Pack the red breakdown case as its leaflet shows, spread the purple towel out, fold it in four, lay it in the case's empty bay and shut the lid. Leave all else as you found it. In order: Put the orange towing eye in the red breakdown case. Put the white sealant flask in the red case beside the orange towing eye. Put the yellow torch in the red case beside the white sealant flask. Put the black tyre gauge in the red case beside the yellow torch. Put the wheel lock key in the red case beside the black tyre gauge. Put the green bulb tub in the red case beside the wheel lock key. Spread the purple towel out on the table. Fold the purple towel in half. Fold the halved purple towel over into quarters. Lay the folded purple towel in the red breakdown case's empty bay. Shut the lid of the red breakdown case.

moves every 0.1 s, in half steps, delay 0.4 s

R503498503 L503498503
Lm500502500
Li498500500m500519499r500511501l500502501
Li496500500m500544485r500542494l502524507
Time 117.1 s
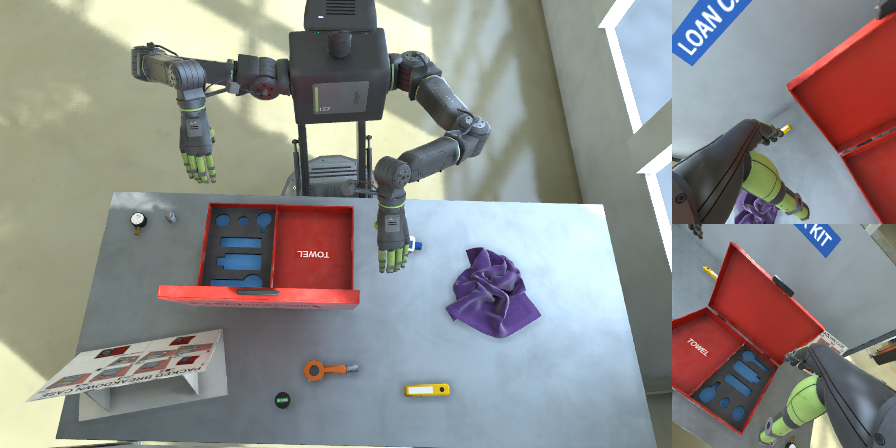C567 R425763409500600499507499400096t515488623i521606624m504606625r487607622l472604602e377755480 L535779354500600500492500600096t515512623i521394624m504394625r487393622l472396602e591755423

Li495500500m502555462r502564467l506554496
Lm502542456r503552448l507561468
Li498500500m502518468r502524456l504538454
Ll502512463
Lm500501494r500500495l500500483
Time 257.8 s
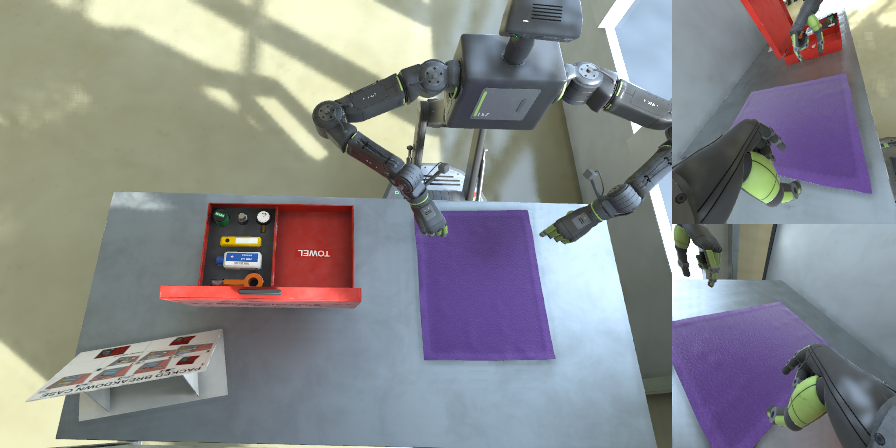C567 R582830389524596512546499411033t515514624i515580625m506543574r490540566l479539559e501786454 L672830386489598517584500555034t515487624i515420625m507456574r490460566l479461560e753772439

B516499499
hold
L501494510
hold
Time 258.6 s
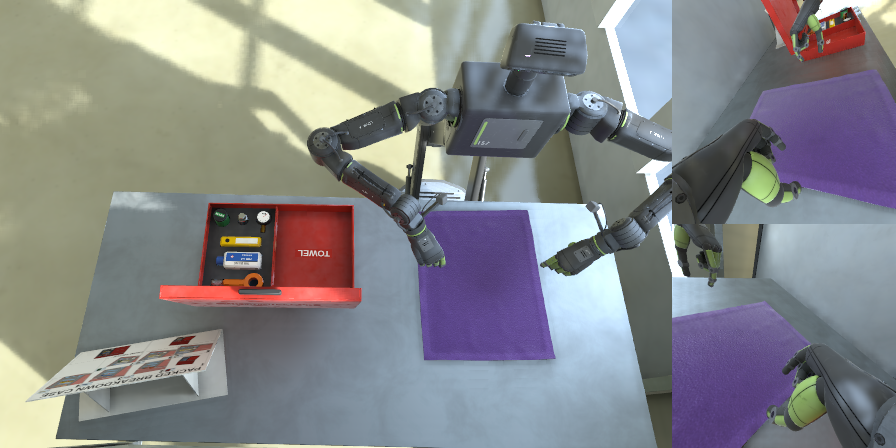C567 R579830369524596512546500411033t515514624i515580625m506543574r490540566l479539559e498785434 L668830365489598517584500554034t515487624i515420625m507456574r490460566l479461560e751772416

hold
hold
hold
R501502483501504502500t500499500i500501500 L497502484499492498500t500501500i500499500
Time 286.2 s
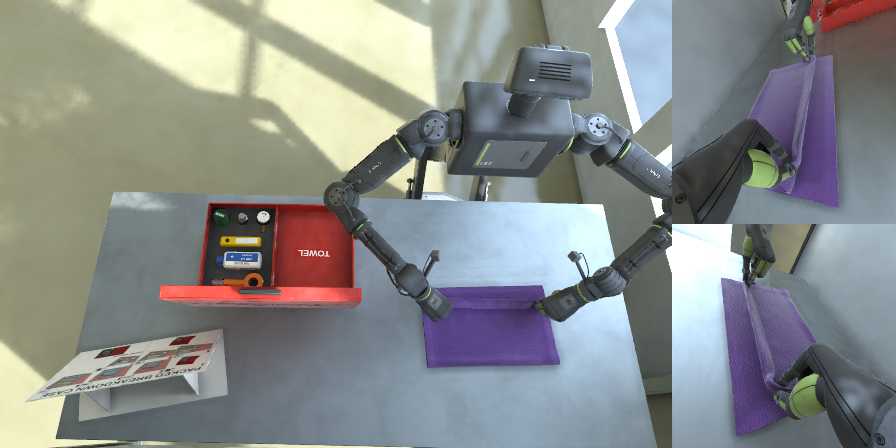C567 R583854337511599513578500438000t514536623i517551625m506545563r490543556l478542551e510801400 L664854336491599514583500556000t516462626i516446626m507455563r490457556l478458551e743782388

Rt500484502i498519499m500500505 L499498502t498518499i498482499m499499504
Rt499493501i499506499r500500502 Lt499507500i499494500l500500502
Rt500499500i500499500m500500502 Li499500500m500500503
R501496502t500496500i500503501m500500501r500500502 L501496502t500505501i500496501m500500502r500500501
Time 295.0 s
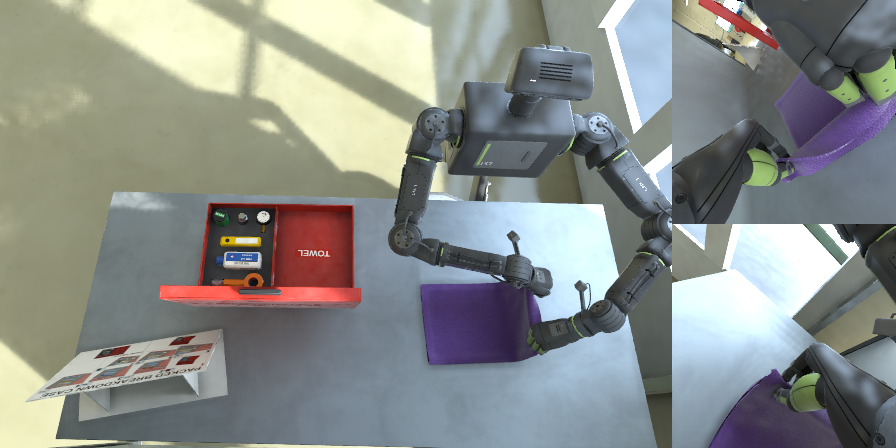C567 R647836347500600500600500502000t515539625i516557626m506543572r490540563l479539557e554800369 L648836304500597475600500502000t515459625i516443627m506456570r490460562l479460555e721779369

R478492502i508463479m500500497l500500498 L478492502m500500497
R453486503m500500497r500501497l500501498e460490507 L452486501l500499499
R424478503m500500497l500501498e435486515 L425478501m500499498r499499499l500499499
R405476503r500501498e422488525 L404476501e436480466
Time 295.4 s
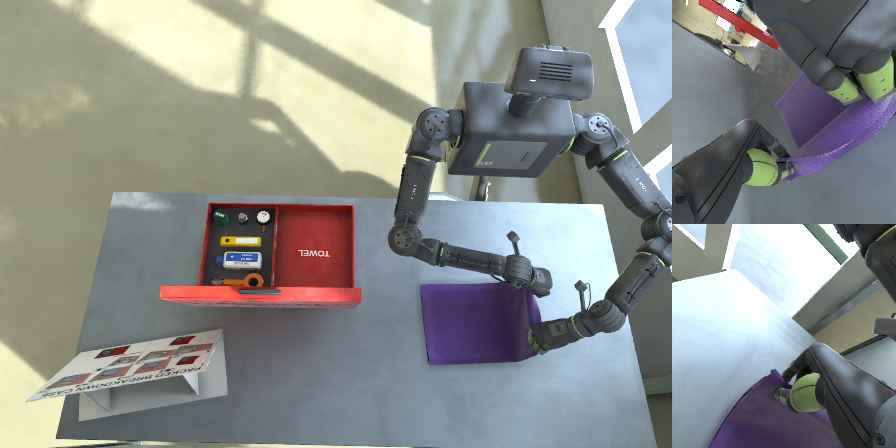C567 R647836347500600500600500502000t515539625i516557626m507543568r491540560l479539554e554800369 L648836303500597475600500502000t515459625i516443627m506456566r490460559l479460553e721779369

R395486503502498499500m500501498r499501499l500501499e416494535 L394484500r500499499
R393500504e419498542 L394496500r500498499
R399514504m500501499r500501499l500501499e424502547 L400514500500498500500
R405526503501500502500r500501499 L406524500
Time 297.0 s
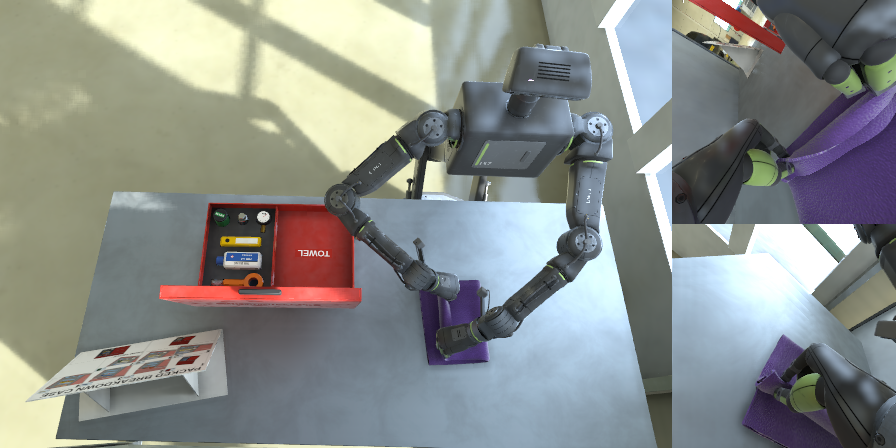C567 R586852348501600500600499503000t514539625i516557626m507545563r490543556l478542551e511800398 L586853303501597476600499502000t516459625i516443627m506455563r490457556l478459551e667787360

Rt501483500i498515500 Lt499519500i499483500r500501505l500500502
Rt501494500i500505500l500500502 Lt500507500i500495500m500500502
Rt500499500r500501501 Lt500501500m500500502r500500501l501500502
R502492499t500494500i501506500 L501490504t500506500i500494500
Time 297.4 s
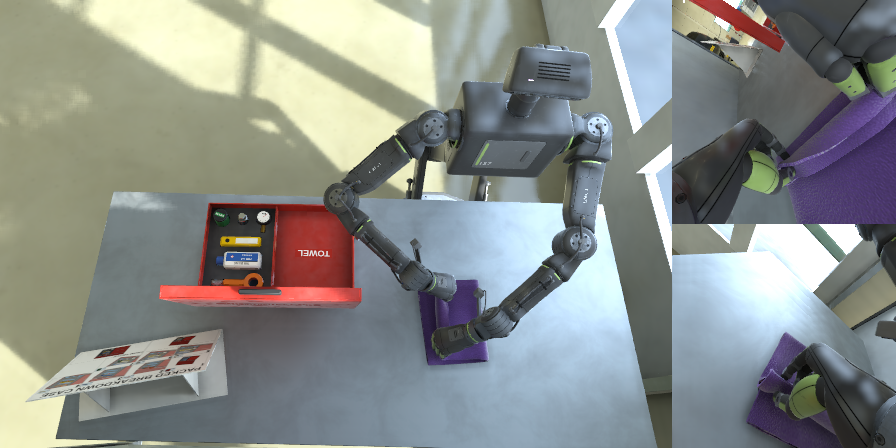C567 R584854349500600501600500503009t515530624i516565625m507544571r490540562l479539557e510801399 L586854303501597475600500502008t515469624i516436625m507456570r490459562l478461556e664789361

R500474500t500493500i500508500r500500501 L499472502i500493500l500500502
R496452501500502500500 L503454503
R490434501500504500500 L517436510504496501500
R487430498502508499500 L541430519507494502500i500499500e563468486
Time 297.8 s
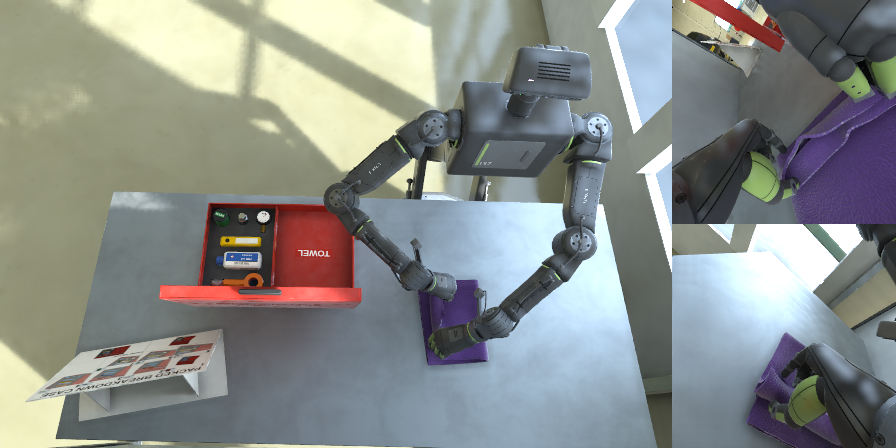C567 R585854349500600501600500503024t515519624i515574625m507543574r490540565l479539560e510801399 L585854303501597475600500502024t515481624i515426625m506456574r490459566l479461558e664789361

R481452493504514499500 L579448529509490502500
R480472489506518498500 L608472535511486503500
R478482488506518500500 L619482538514484504500
R476484488506518500500 L620484540516484504500e621484523
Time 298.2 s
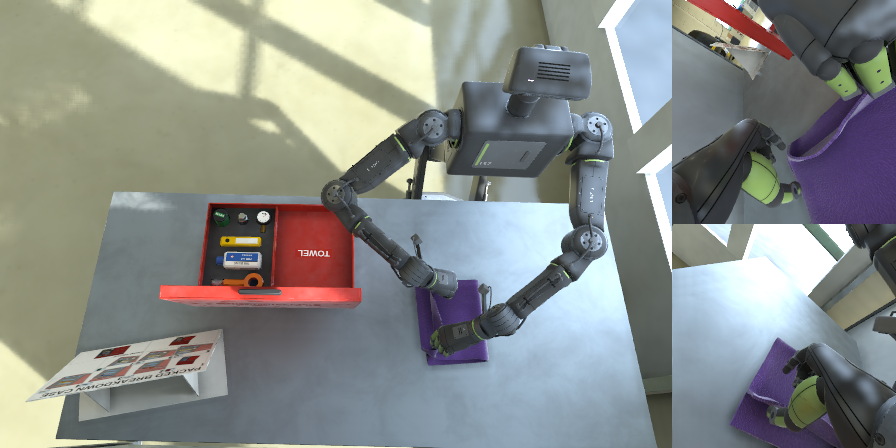C567 R583843348500600501600500500035t515513624i515582625m507543574r490540566l479539560e509797399 L587843304501597477600500504034t515487624i515419625m506456575r490459566l478461559e668784359

R476484488506520498500 L618484541516484504500e613486532
R476484488506520498500 L618484541516484504500e610488541
R476484490506520498500 L618486541516484504500e604494549
R476482490506520498500 L622484540516484504500e597492555
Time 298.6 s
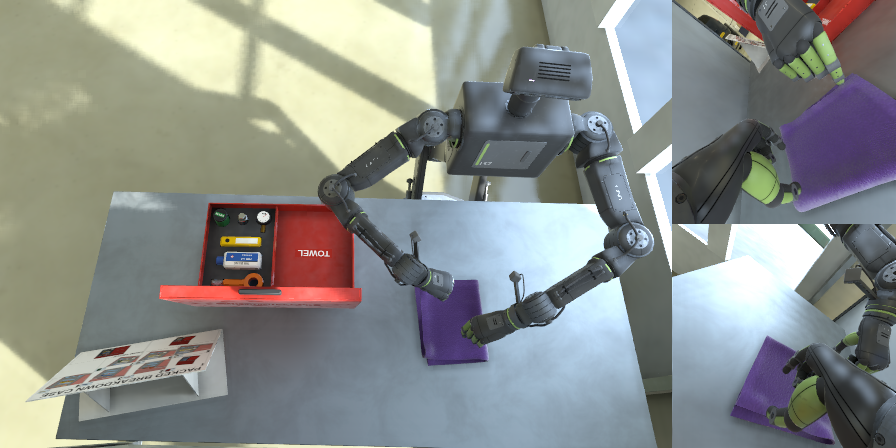C567 R578837346502600505599499487035t515513624i515582625m507543574r490540566l479539560e506794401 L610837311500599485599502515035t515487624i515419625m506456575r490459566l478461559e694779359

R476482490506520498500e492486507 L622484540516486504500e591494563
R476484490506520500500 L620484540518486503500e585496569
R476482488506520498500 L618484541516484504500e575498572
R478484488506518498500 L617488539516484504500e567496574
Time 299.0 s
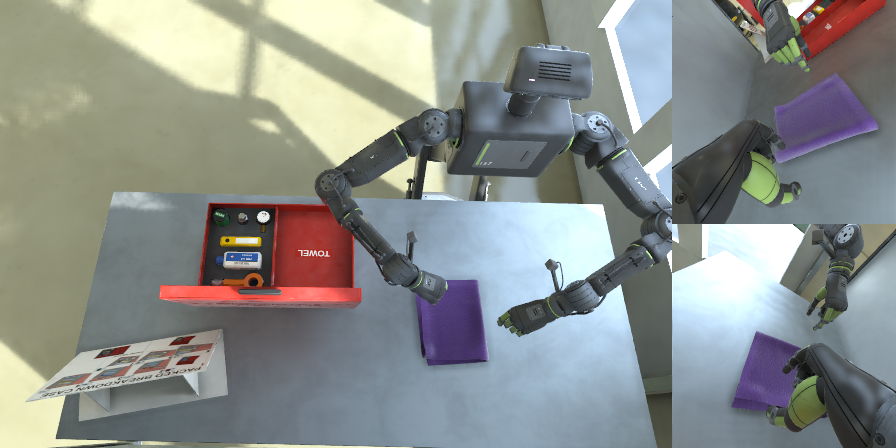C567 R572834343504600509596498472035t515513624i515582625m507543574r490540566l479539560e504792404 L636833320498600496596503527035t515487624i515419625m506456575r490459566l478461559e719776367

R478484490504518499500 L612488536516486504500
R479486492504516499500 L599486532513488502500
R484490494504512499500 L572490527509490502500
R491494496502508501500 L546492516506494500500
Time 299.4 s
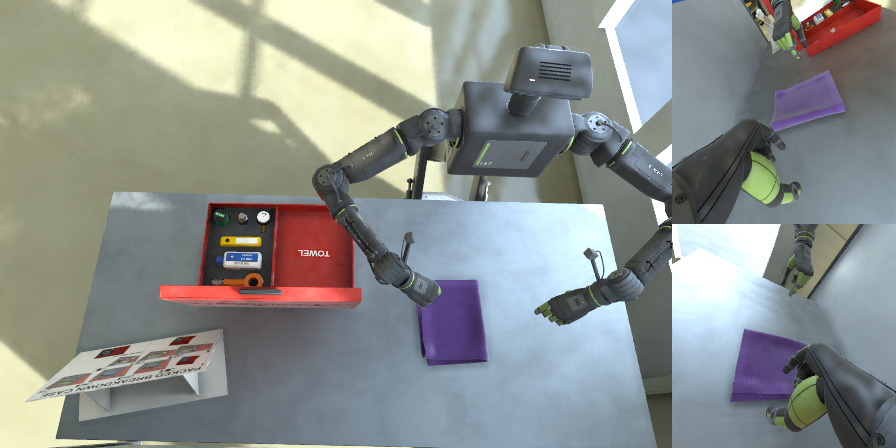C567 R567830341507599513591499458035t515513624i515582625m507543574r490540566l479539560e502789406 L662830328495600506592502539035t515487624i515419625m506456575r490459566l478461559e739775383

R496496499 L521496507
hold
L501498502500500500500
hold
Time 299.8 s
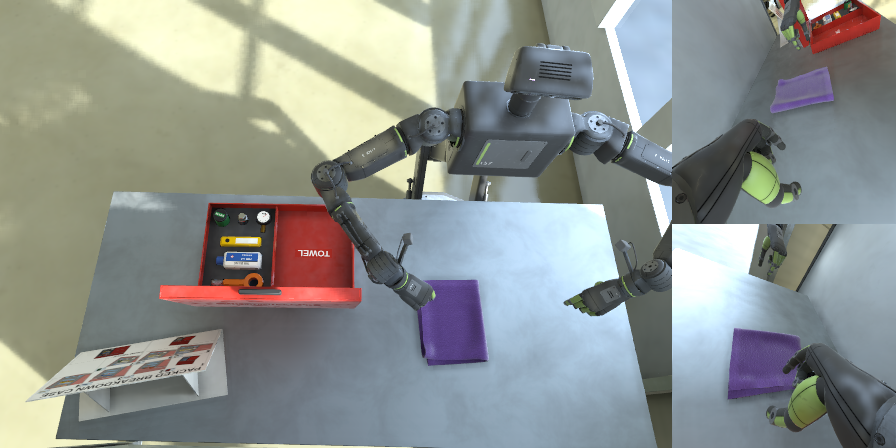C567 R563828339509598515585500448035t515513624i515582625m507543574r490540566l479539560e501787407 L681828335492599514588501547035t515487624i515419625m506456575r490459566l478461559e750774397

hold
L499498502
hold
hold
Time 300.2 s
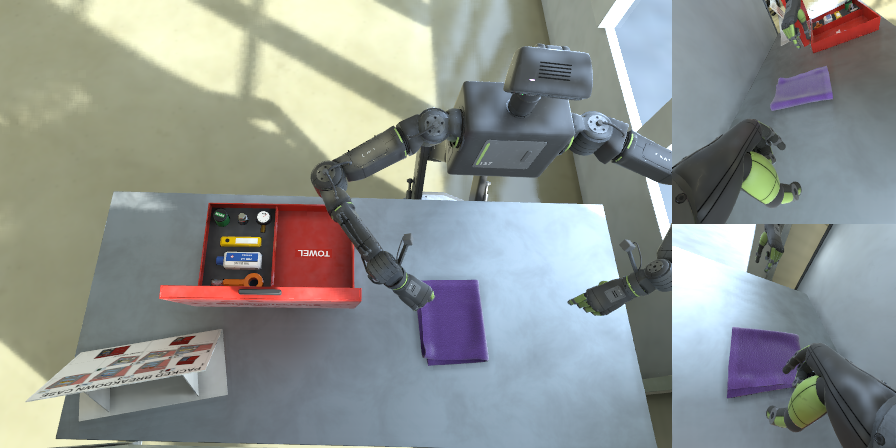C567 R563828339509598515585500447035t515513624i515582625m507543574r490540566l479539560e501787407 L683828335492599515588500547035t515487624i515419625m506456575r490459566l478461559e750774399

R502498501
hold
R501498502
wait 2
L488500495500502500500
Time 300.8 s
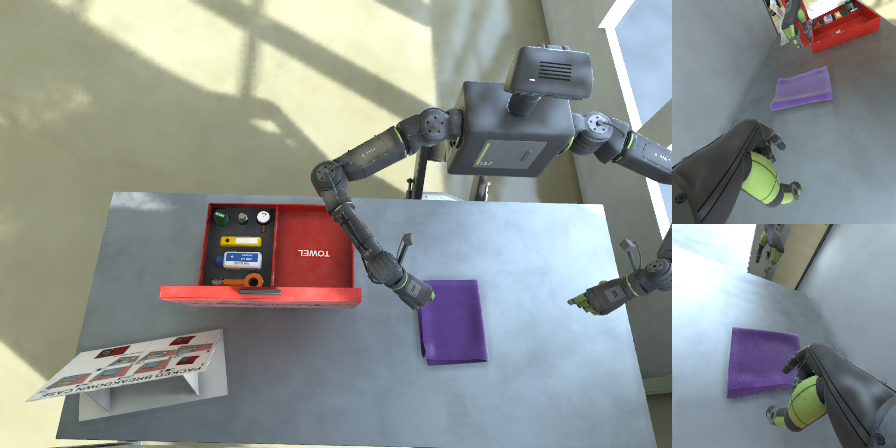C567 R563828339509598515585500447035t515513624i515582625m507543574r490540566l479539560e501787407 L683828335492599515588500547035t515487624i515419625m506456575r490459566l478461559e750774399

L469506488498506499500
R511502503499498498500 L443512477496512499500
R529506506498492499500 L419516465494518500500e453508430
R553514510494484502500 L400520458493520498500e437508418
R577520513492476502500 L393520454491522498500e423508414
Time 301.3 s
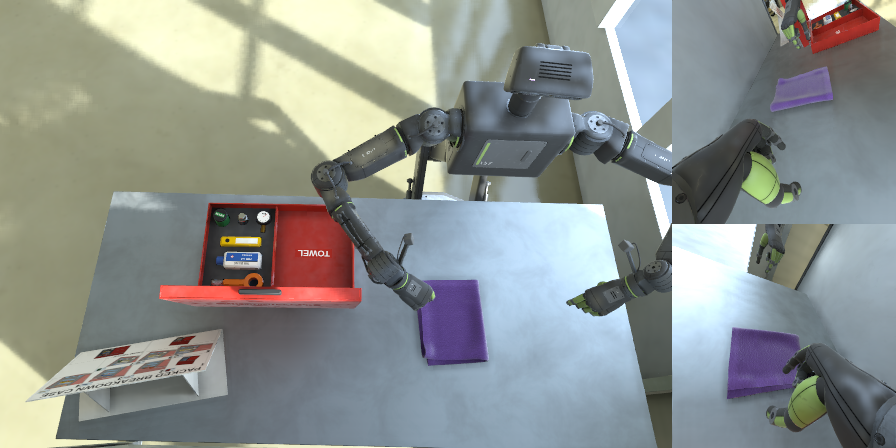C567 R563828339509598515585500447035t515513624i515582625m507543574r490540566l479539560e501787407 L681828334492599515589500546035t515487624i515419625m506456575r490459566l478461559e750774398

R595524518490472503500 L390522453491522498500
R607524519488468503500 L390522453491522498500
R612526520490466501500 L390522453491522498500
R610526520490468501500e562524440 L390522453489522499500
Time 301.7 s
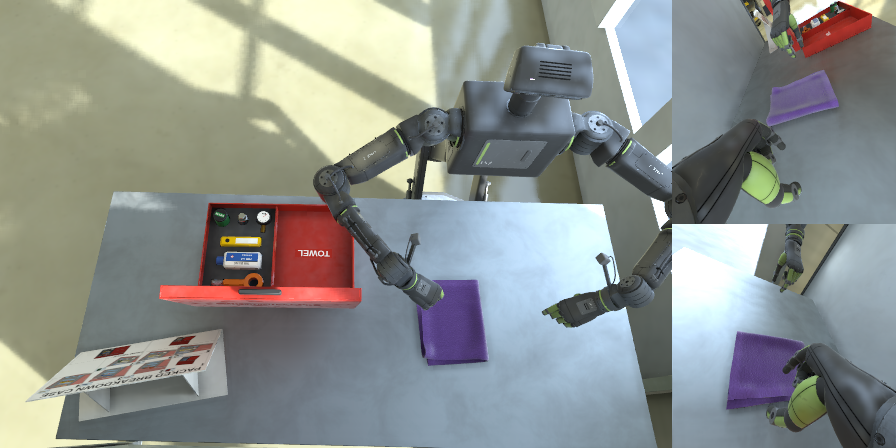C567 R571831340507599513589499455035t515513624i515582625m507543574r490540566l479539560e503789405 L662832326495599512594501533035t515487624i515419625m506456575r490459566l478461559e740776384

R604526520490470503500e562522447 L394522456491522498500
R597522518490472501500e563520451 L400518458491522498500
R575518514492478500500 L422514468491516498500
R551512510494484500500 L446510480494510500500
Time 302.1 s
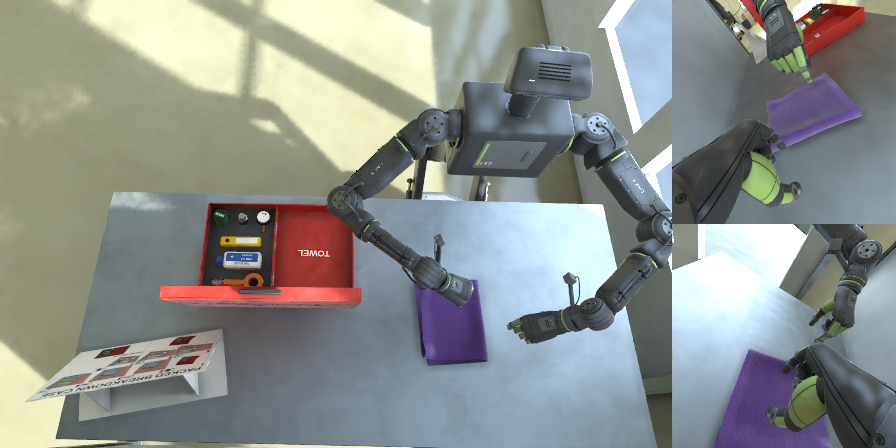C567 R595837343503600507598498478035t515513624i515582625m507543574r490540566l479539560e512795393 L638838315498600506599501517035t515487624i515419625m506456575r490459566l478461559e718780367

R531506508496490501500 L472504489496506501500
hold
L501498502
hold
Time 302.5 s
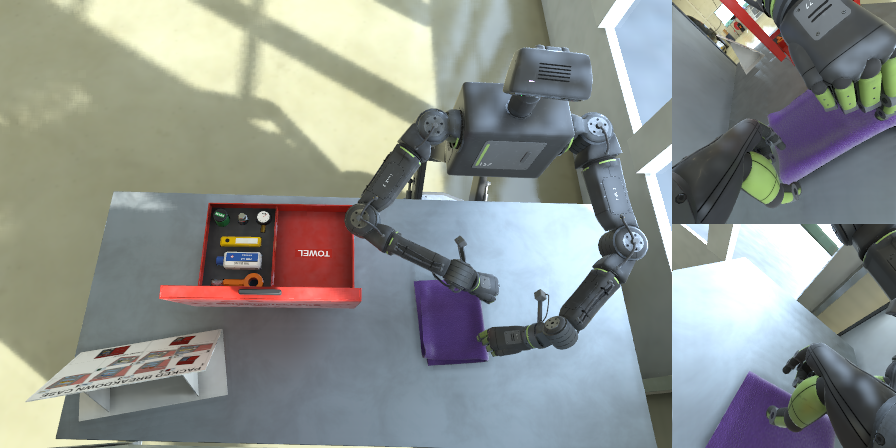C567 R613842345501600501600499497035t515513624i515582625m507543574r490540566l479539560e525799383 L618842306500600501600500502035t515487624i515419625m506456575r490459566l478461559e693784359

hold
hold
L502498501
L504498501
L505498503
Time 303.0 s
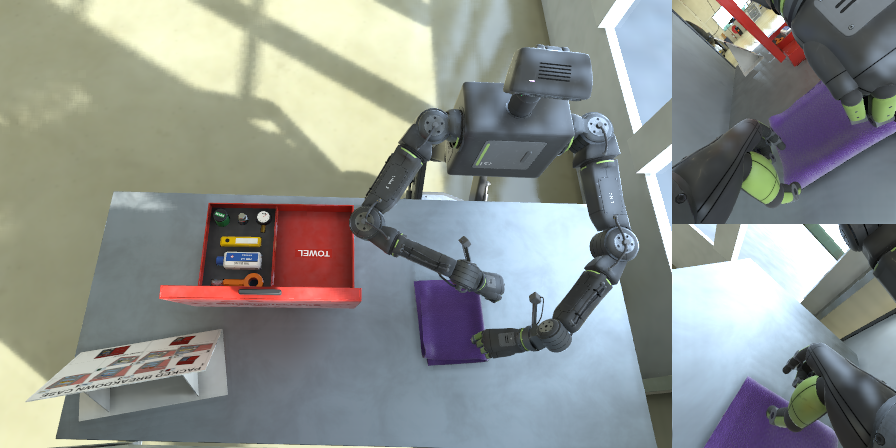C567 R615842345500600500600500500035t515513624i515582625m507543574r490540566l479539560e528800381 L615843305500600500600500500035t515487624i515419625m506456575r490459566l478461559e688785359

hold
hold
R499518504 L501518502
R497542503 L501540502499500498500
R495564504 L499560502e476528505
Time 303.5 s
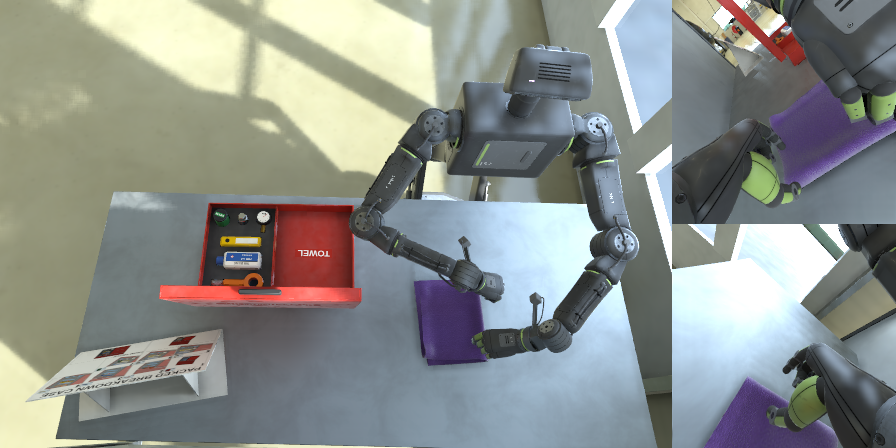C567 R615842345500600500600500500035t515513624i515582625m507543574r490540566l479539560e528800381 L616843305500600500600500501035t515487624i515419625m506456575r490459566l478461559e688785359

R495572504 L499570502e473532506
R497564503 L499562504
R499546502t500506500i500495500 L501544502t500494500i500505500
R497524503 L499522502i500505500
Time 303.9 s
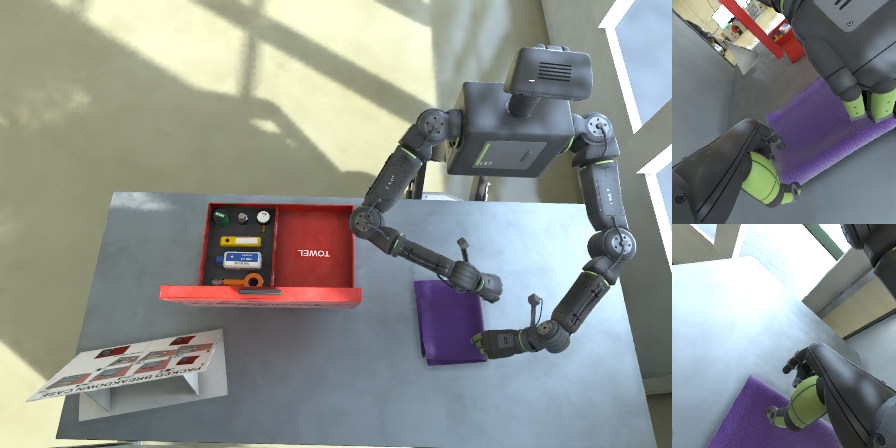C567 R615847346500600500600500500035t515513624i515582625m507543574r490540566l479539560e528802382 L616848305500600500600500500035t515487624i515419625m506456575r490459566l478461559e687787359

R492520502i500495500 L499520502i499504500
R489520499i500495500 L498520501t500496500i500504500
R489520499i500495500 L498520501t500497500i500504501
R492520500t500503501 L498518501t500497500
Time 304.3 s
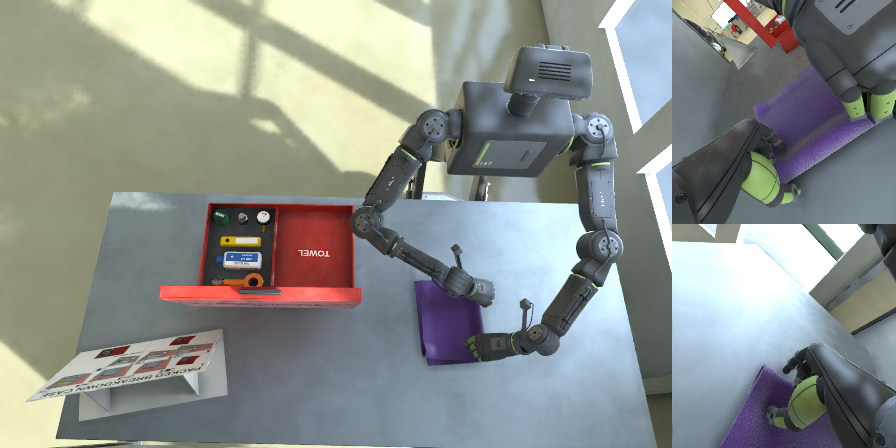C567 R614859346500600500600500500034t516512624i515581625m507543574r490540566l479539560e528807384 L615859305499600500600501501033t515486624i515421625m506456575r490459566l478461559e682793360

R492520502t499502501i500495500 L500518500t500496500i500502501
R492520502t499502501 L501518502i500502501
R492520502t499502501i500495500 L501520502t500495500i500503501
R492520500i500495500 L500520500t500495500
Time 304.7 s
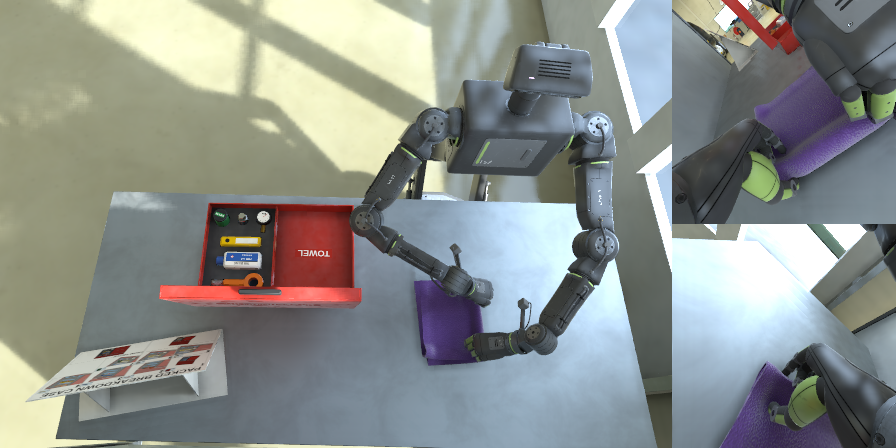C567 R613859346499600499600501500025t516518623i515574625m507543574r490540566l479539560e528807385 L613859305498600500600502501025t515481624i515427624m506456575r490459566l478461559e680794361

R490520501t499502501i500495500 L500520500t500499500i500503501
Rt499502501i500495500 L501520502i500503501
R492520500t499501501i500494500 L501520502i500503501
R490520501t499502501 L498520501i500504500
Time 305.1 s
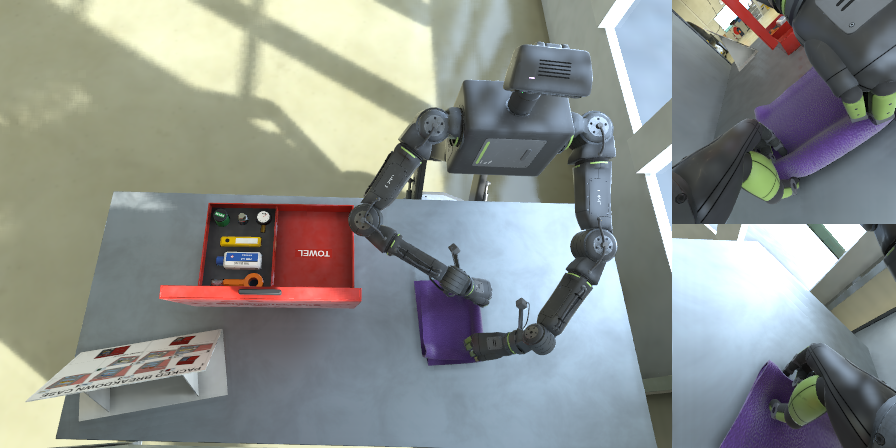C567 R612859346499600499600501500020t516522624i515569625m507543574r490540566l479539560e527807385 L612859305498600499600502501022t515481625i515432625m507456575r490459566l478461559e679794361

R488520501t499502501i501492500 L498520501i500505500
R488522501t499502501i500496499 L498520501i500504500
R488522501t499502501 L499520502i500498500
R488520503t499501501 L501520502t500483497i502509497m500500498r500500499l501500499
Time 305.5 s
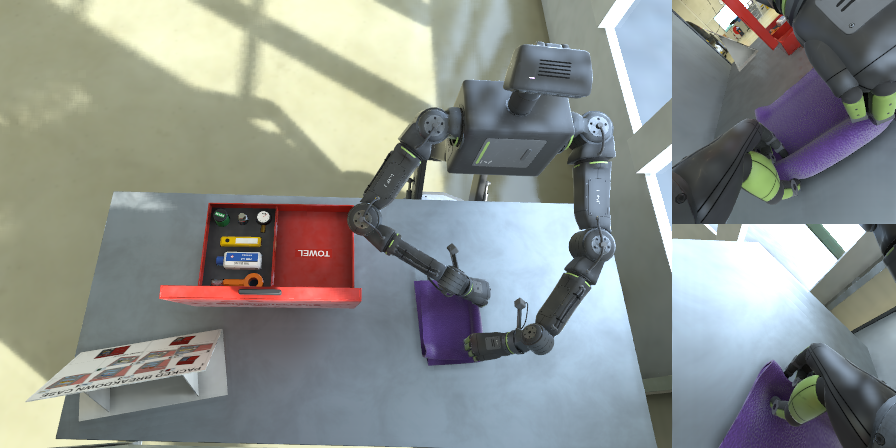C567 R611859346500600499600500500014t516525624i515566626m507543574r490540566l479539560e526807386 L611859305499600499600502501022t516483625i515436625m507456575r490459566l478461559e678794361

R492518502t499501501 L503516503t501470492i504520491m500500497r500500497l501500497
R495504504t499501501i501496499 L505500503t502463487i505527486
R495482504t499496501i501495499 L505480503t503469488i505525487m500500497r500500497
R487456504t500509497i503482495m500500499r500500499l500500499 L492452502i505524488m500500497r500500497l501500498
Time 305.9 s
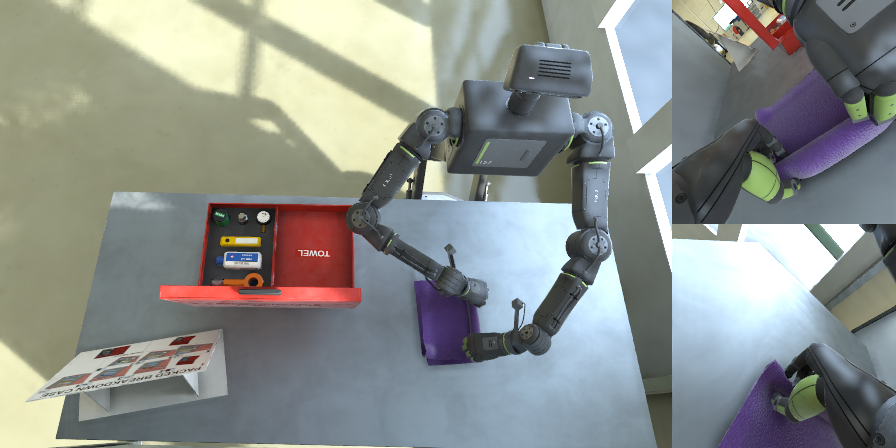C567 R609859346500600499600500500008t516531624i515565626m507543574r490540566l479539560e525807386 L609859305499600499600501501018t516482625i516442624m507456575r490459566l478461559e676794361

R478432504t502523491i505471489m500500497r500500497l500500497 L478428504t503471488m500500497l501499498
R471420506t503532485i506467483l501500497 L469416507t503470488i505525487m500500497r500500497l500499498e488452489
R471418508i506471485m500500497r500500497 L465418510t503468487i505526486m500500497r500500497l500500498e481452491
R474416510t503529486m500500497r500500497l501501498 L466416512500502500500t503467486i505527485m500500497l500500498e479454493
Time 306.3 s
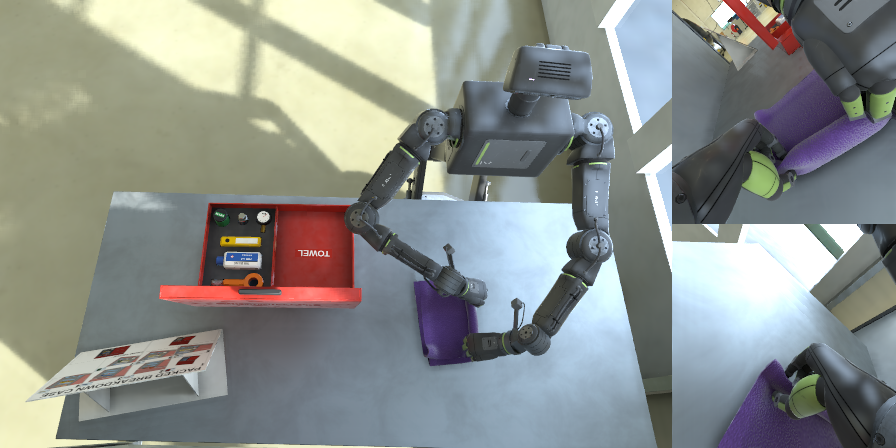C567 R608857346500600500600500500007t516533624i515566626m507543574r490540566l479539560e524806387 L609858305500600500600500501002t516470623i517449622m507456571r490459563l479461556e677793360

R479414512500502500500t503529486m500500497r500500497l500500498e481456499 L473414514i506528485m500500497r500499497l500499498
R489412520t503530486i506470484m500500497r500500497l500500498 L485412521500502500500t504465485i506528484m500500497
R500410527500502500500m500500497r500500497l500500498 L496410528i506528484l500499499
R510412535t503531485i506469483m500500497l500501498 L506412536500504500500t504463484i506529483m500499498r499499499l500499499
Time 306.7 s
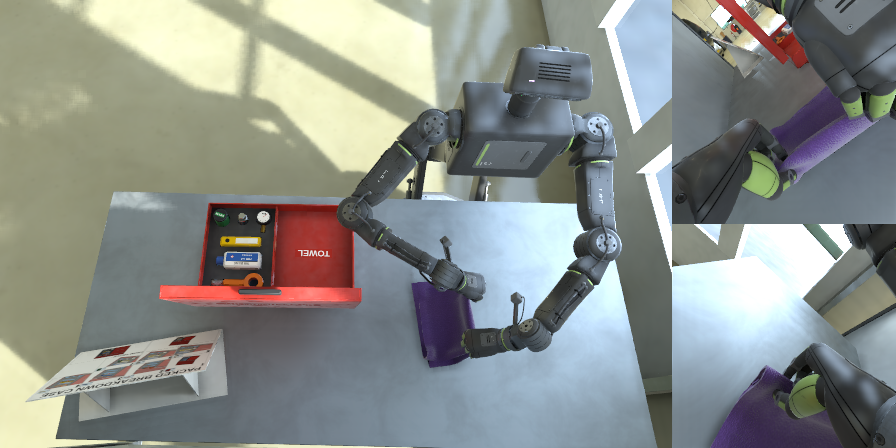C567 R602842346500600500600500500000t516536623i516556624m507544571r490540563l479539557e519799388 L603842306501600500600499500002t516470623i517450623m507456567r490460560l479460554e676783358

R517412539502502501500m500500497r500501498l500501498 L514412540
R520414540502504501500i506469483m500500497r500501498l500501498 L516414539500502500500r500499499e532452503
R519420538m500501498l500501498 L515422537500504500500t503461484i506529483r500499499e526456505
R515436531500502500500r499501499 L511436530e516464506
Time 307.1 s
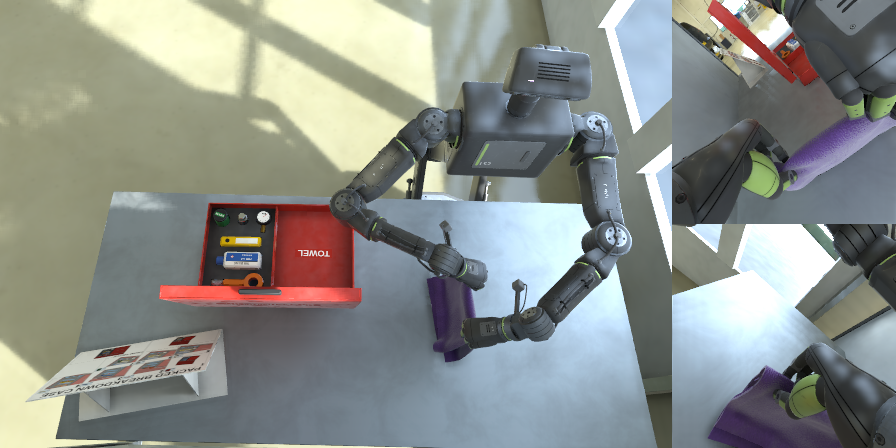C567 R599823350501600499600499499000t516537623i516556625m507544567r490540560l479540554e514790389 L598823310501600500600499499002t516471624i517451624m507456564r490459557l479459552e678773357

R511456522i506469483m500501499 L509456522i506530482
R506478513r499501499 L505476511t504460482i507531481
R504492505t503532485r500502499 L503490503t504459482
hold
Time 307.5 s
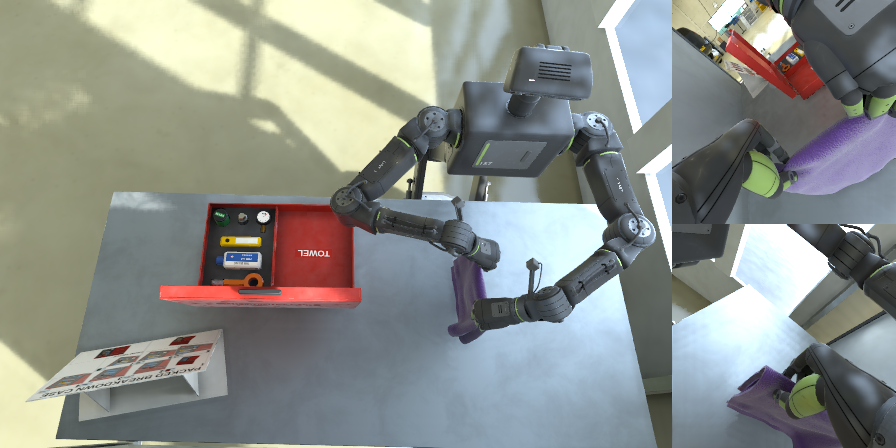C567 R603804358500600500600500496000t516536623i516556625m507544564r491541557l478541552e515782386 L601805318500600499600500497003t516472625i517452624m507455563r490458556l478458551e685763358

Ri506468483
hold
Rt504533484
R503498503i507467482
